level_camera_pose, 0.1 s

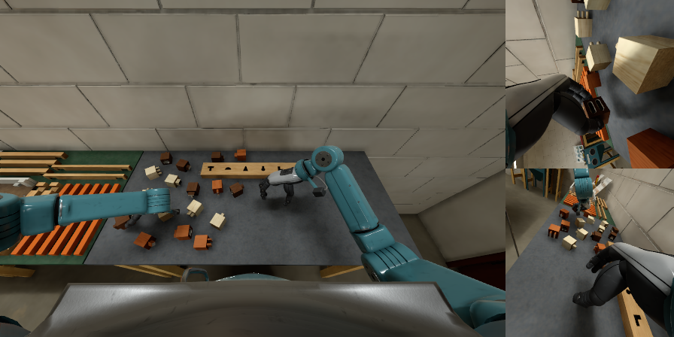R 76 520 268, -10 96 -26, -93 0 37, 59, tips 15 10 124, 21 83 126, 4 84 125. L -448 579 223, -62 64 -45, 59 0 -81, 34, tips 16 -21 124, 21 -70 125, 4 -70 125. Base. Camera 640, 0 79 61, 100 0 0
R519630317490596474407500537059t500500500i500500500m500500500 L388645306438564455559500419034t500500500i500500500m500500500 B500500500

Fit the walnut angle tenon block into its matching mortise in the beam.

L390643306439565455559500419020t502475493i499516496m500508498
